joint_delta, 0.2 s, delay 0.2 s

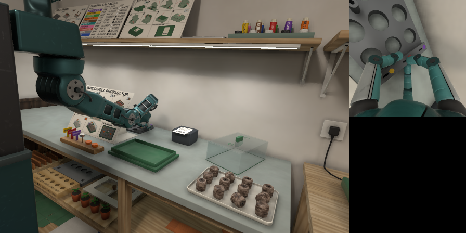R joints -9 57 51 42 -92 55, 735 195 34, 59 21 -78, 55 -81 19, 15, tips 0 -21 152, 4 3 145, -18 11 152. Torso joints 543. Base. Camera -264 -598 421, 84 49 -24, 52 -85 7

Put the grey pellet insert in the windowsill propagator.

R542491519514465478485t500515494i497498499m517490490 B500500500
